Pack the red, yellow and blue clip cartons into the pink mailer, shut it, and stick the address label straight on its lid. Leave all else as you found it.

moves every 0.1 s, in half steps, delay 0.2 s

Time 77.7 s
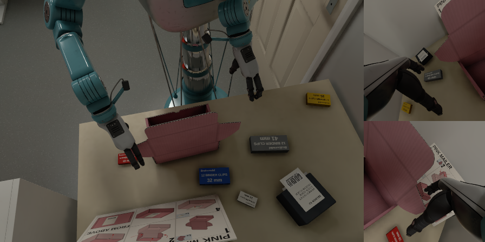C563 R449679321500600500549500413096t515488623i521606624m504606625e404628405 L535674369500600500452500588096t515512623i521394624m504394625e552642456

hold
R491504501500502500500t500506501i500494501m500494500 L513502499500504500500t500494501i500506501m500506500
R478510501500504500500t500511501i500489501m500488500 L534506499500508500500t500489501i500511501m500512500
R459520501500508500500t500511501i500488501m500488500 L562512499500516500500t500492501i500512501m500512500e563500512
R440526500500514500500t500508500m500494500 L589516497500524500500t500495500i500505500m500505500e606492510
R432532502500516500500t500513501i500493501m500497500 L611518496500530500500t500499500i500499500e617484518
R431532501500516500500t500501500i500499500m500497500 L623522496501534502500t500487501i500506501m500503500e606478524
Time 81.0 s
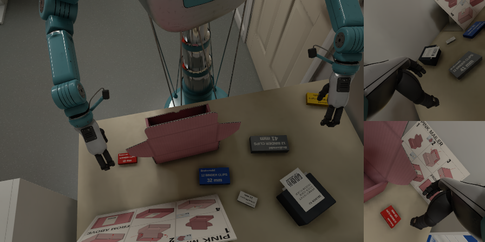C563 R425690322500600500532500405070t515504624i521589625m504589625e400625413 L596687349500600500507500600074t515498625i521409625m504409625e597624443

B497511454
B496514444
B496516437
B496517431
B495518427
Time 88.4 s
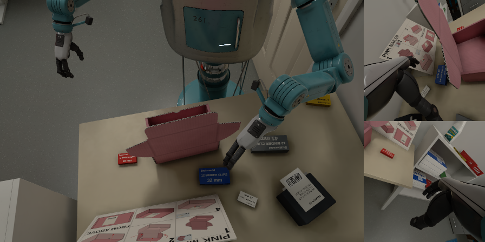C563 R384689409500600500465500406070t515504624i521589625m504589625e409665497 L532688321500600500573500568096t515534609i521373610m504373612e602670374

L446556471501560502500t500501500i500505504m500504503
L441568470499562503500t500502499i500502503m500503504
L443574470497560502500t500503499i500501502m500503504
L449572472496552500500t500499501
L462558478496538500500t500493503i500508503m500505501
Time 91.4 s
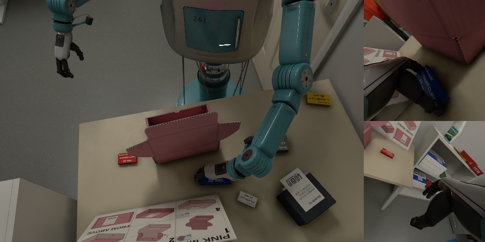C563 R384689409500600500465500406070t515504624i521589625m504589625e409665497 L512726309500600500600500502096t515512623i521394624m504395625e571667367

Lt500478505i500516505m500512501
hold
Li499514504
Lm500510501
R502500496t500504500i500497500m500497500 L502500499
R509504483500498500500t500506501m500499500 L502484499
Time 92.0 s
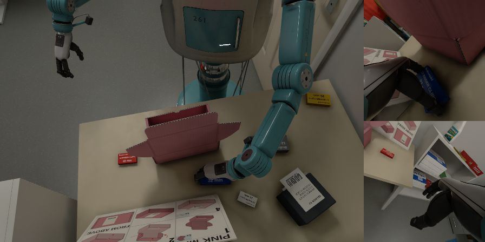C563 R384689409500600500465500406070t515504624i521589625m504589625e409665497 L511725309500600500600500502096t515514622i521395624m504397625e571667367

R519510466500494500500t500514500i500492500m500496500 L503462501
R534516443500490500500t500503500i500498500m500499500 L507440505499498503500
R547522422500488500500t500497500i500501500m500499500 L517426513500498504500
R555526408500486500500 L530410524500496507500
R558528401498484501500i500501500 L540400532499492510500
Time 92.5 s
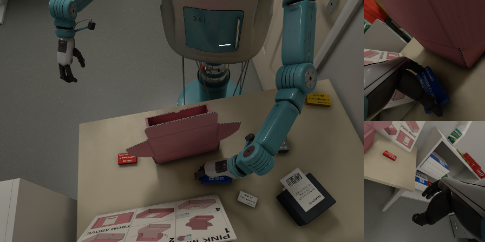C563 R388692402501600500469500405056t515514624i521583625m504586625e405665493 L512718310500600500600500503096t515514622i521395625m504397626e575667367

R557526407497484499500 L542400533499492510500
R554526413497486499500 L540406532501494509500
R548524419499488498500 L536412530501494509500
R542522425500490500500e490518415 L535416528501494509500
R543522426497488499500e517562421 L535418528501494509500
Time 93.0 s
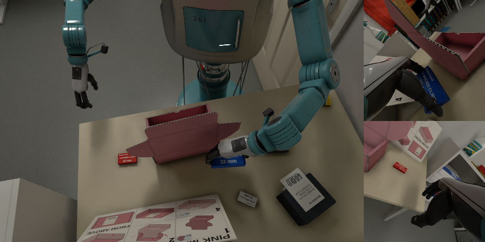C563 R404699375500600501483501401063t515508624i521586625m504586625e389655467 L522691318492600497599508509096t515514622i521395625m504397626e595667370

R550524415497486499500e533578414 L536410530501494509500e545476502
R556526405497484499500 L542398533501492509500
R563528398498484501500 L547390537499492510500
R563530398500484500500 L547390537500492512500
R559528403500484500500 L544394537500492512500
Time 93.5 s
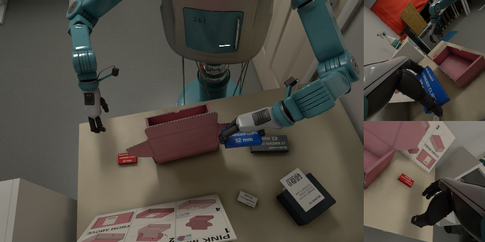C563 R415705356500600500493500400063t515508624i521586625m504586625e395669448 L531669325485599496598516514096t515514622i521395625m504397626e605663370

R553526412498486501500 L540398537501492509500
R542520429497490499500 L534408535501492509500
R529514451497492499500 L528420532500494507500
R514510473 L520434530500494507500
L514444529500494504500t501475505i500512503m501508500
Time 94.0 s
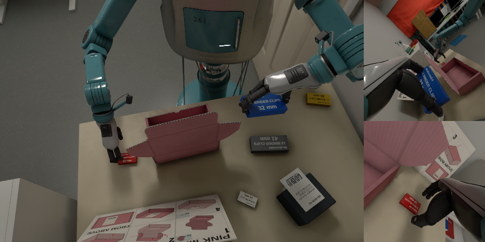C563 R430712330500600501507501400063t515508624i521586625m504586625e410677422 L542640336475597493594526522096t515514622i521396625m504397626e615652371

L507456528502496503500
L499468526501496502500
R500500500 L492482523
L487492521500498500500
L479506519
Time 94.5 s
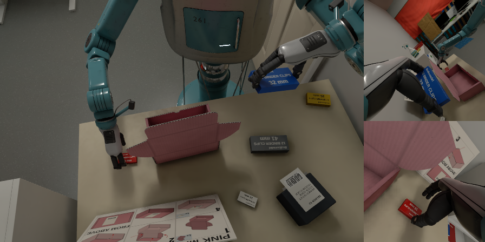C563 R431713328500600500508500400063t515508624i521586625m504586625e411677421 L544628343472596492592529527096t515514622i522396625m504398626e617647370

L472516519502498499500
L465528516502500496500
L460540514501500495500
L451554512501502495500
L444564512502502492500
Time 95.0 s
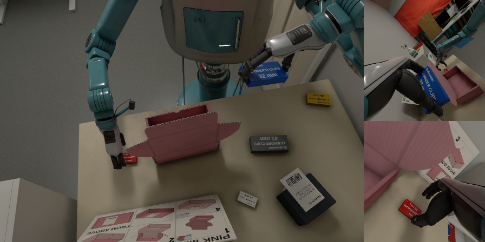C563 R432713328500600500508500400063t515508624i521586625m504586625e411677421 L538632348474596493592527528096t515514622i522396625m504398626e614649369

L436576509502502492500
L432586507504502491500
L430594506503504489500
L425598507503504489500
L422600506501504490500
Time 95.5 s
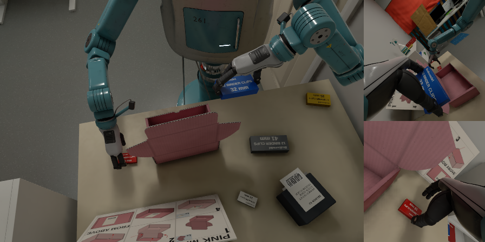C563 R431713328500600500508500400063t515508624i521586625m504586625e411677421 L522652351482598496595518527096t515514622i522396625m504398626e604658367

L424600505501504490500
L424600505503502489500
L424600505503502489500
L429596505501504490500
L433590504501504490500
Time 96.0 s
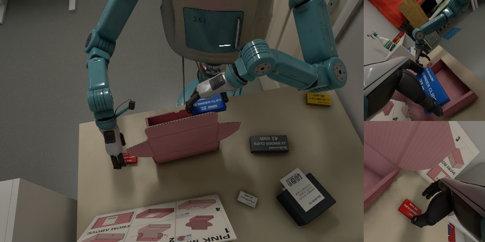C563 R432713328500600500508500400063t515508624i521586625m504586625e411677421 L502679352493600499597507524096t515514622i522396625m504398626e589669368

L446570503500502493500
L462548502500502496500t501474505i499511503
L481526499
L493510500500500500500
hold
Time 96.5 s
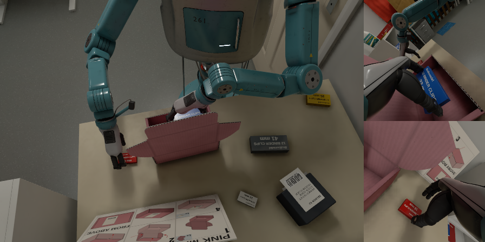C563 R431713328500600500508500400063t515508624i521586625m504586625e411677421 L489696353500600500598500521096t515514622i522396625m504398626e579673370

hold
R501518502 L501514495500498500500
R501538502 L504532491
R501548502 L503552494
R501548502501502502500 L501564497
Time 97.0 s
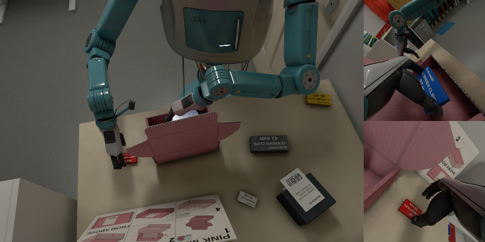C563 R432715328500600500508500400063t515508624i521586625m504586625e411678422 L488700353500600500598500522096t515514622i522396625m504398625e578675371

R501540502 L500572500
R502530499500500500500 L500572500
R500516500 L500562500
R500506500 L500550500
L500536500
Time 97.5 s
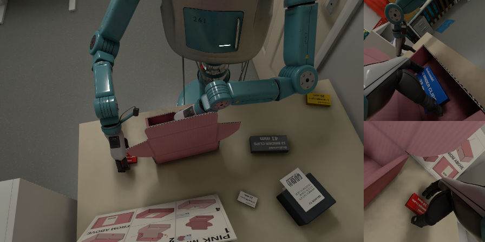C563 R432726328500600500508500400063t515508624i521586625m504586625e414681423 L488717352500600500597500522096t515514622i522396625m504398625e580681377

L500524500
L500512500
hold
hold
Rt500503500i500497500m500497500 L501504502t501480504i499508502m500506500
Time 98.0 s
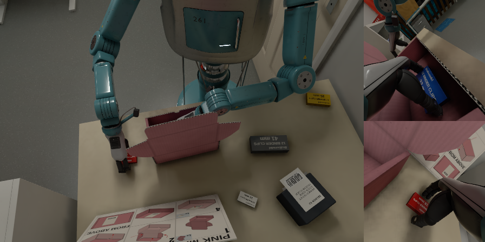C563 R432726329500600500508500400063t515508624i521586625m504586625e414681423 L488724352500600500598500522096t515514622i521396625m504398625e580682378

Rt500508500i500491500m500492500 Lt500493502i500503501m500502500
Rt500512500i500488500m500488500 Lt500501500i500499500m500499500
Rt500511500i500488500m500488500 L500502500t500501499m500499500
Rt500510500i500488500m500488500 Lt500501499i500498499m500498500
Rt500509500i500495500m500495500 Lt500502499i500497499m500497500
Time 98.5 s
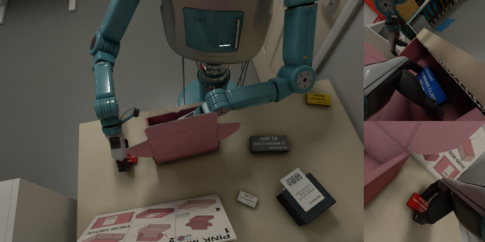C563 R432726329500600500508500400040t515519625i521574625m504575625e414681423 L488725352499600500597501522096t515516621i521394624m504396625e580683379

Rt500502499i500498499m500500499 Lt500505497i501493496m500493497
Rt501509497i500495498m500498498 Lt500505497i501491495m500492496
Rt501516496i499490497m500495498 Lt500501499i501494496
Rt501518496i499489498m500494499 Li500495497
Rt501518496i499488497m500493498
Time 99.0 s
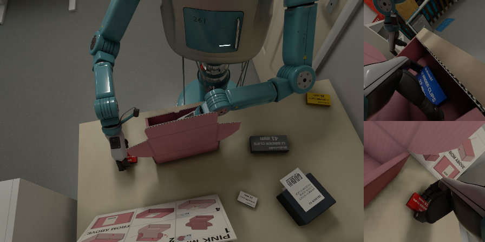C563 R432726329500600500508500400036t515521624i521571625m504572625e414681423 L488725352500600500598500522096t515521618i521389622m504388622e580682378

hold
Rm500494498
hold
hold
R500478500 L500482500
R499456503 L500462500
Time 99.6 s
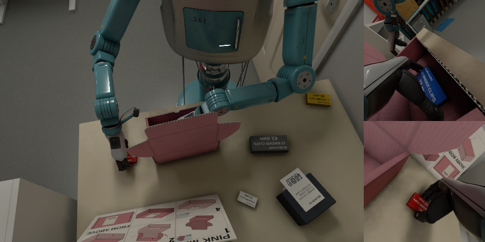C563 R432726329500600500508500400035t515521624i520570625m504571625e414681423 L488725352500600500598500522096t515519619i521389622m504387621e580682378

R496438509 L500438500
R495430519 L501422502
R493422532 L507414500500498500500
R491422540 L519418505502496499500
R493436536 L547436514502490499500
